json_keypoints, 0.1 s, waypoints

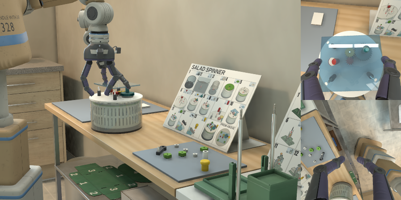R 441 -221 252, -3 0 -100, -98 -18 3, 30, tips 0 -23 146, 0 23 147. L 420 273 187, 34 32 -88, 67 -74 0, 126, tips 0 84 140, 0 -82 141. Base. Camera 695 -1527 500, -7 98 -21, 100 7 -1
{"right": {"points": [444.0, -220.7, 371.8, 465.1, -216.3, 251.1, 416.1, -225.2, 252.5], "thumb": [0.0, -23.2, 145.9], "index": [0.0, 23.2, 147.1]}, "left": {"points": [378.6, 235.6, 293.0, 469.0, 219.4, 186.7, 370.7, 327.5, 187.0], "thumb": [0.0, 83.9, 140.1], "index": [0.0, -81.9, 141.3]}, "base": [0.0, 0.0, 0.000]}

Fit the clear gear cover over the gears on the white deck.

{"right": {"points": [444.4, -221.6, 371.6, 465.3, -216.8, 250.9, 415.8, -225.8, 252.5], "thumb": [0.0, -23.1, 145.9], "index": [0.0, 23.7, 147.0]}, "left": {"points": [378.5, 235.3, 285.8, 469.1, 219.1, 179.7, 370.8, 327.2, 179.9], "thumb": [0.0, 62.0, 148.0], "index": [0.0, -46.6, 151.0]}, "base": [0.0, -0.3, -0.001]}
